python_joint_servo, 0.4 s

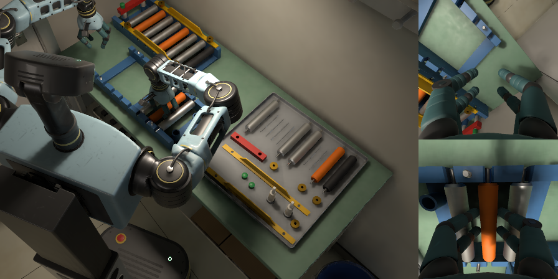R joints 87 11 -108 81 89 -71 4, 469 4 52, 1 0 -100, 39 92 0, 28, tips 19 -21 130, 19 23 131, -19 23 131, -19 -21 131. L joints 104 40 -119 64 -71 77 129, 587 321 153, 0 0 -100, -34 94 0, 32, tips 19 24 131, 19 -24 130, -19 -24 130, -19 25 131. Torso joints 728. Base. Camera -286 -472 1264, 49 20 -85, 38 -93 0
right.servo_j([1.514, 0.184, -1.884, 1.412, 1.556, -1.238, 0.069])
right.gripper.move(0.028)
right.move_thumb(0.019, -0.021, 0.130)
right.move_index(0.019, 0.023, 0.131)
right.move_middle(-0.019, 0.023, 0.131)
right.move_ring(-0.019, -0.021, 0.131)
left.servo_j([1.808, 0.696, -2.080, 1.112, -1.241, 1.336, 2.254])
left.gripper.move(0.032)
left.move_thumb(0.019, 0.024, 0.131)
left.move_index(0.019, -0.024, 0.130)
left.move_middle(-0.019, -0.024, 0.130)
left.move_ring(-0.019, 0.025, 0.131)
torso.move(0.728)
base.move(0.000, 0.000, 0.000)

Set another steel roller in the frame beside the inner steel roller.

right.servo_j([1.585, 0.233, -1.853, 1.481, 1.600, -1.290, 0.071])
right.gripper.move(0.030)
right.move_thumb(0.019, -0.023, 0.130)
right.move_middle(-0.019, 0.024, 0.131)
right.move_ring(-0.019, -0.023, 0.131)
left.servo_j([1.814, 0.697, -2.079, 1.115, -1.240, 1.342, 2.255])
left.gripper.move(0.033)
left.move_index(0.019, -0.025, 0.131)
left.move_middle(-0.019, -0.025, 0.131)
left.move_ring(-0.019, 0.024, 0.131)
torso.move(0.725)
